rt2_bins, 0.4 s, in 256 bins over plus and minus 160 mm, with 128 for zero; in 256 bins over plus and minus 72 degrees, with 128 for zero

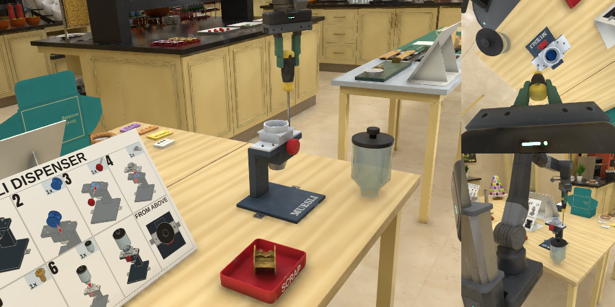R 568 -101 1120, 0 0 -100, 77 64 0, 31. Base. Camera 281 1008 1325, 35 -86 -36, -93 -36 -6

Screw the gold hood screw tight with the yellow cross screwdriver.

0 128 128 125 128 128 107 254 128 128 128
